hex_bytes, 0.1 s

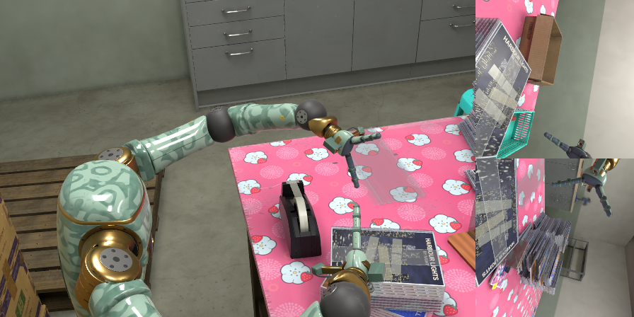R 161 602 654, 34 21 92, -15 -95 27, 83, tips 0 -73 79, 0 73 80. L 218 602 877, 61 31 -73, 18 -95 -25, 83, tips 0 73 79, 0 -73 80. Camera 873, -4 54 84, 100 7 0

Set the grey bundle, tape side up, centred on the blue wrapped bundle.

done
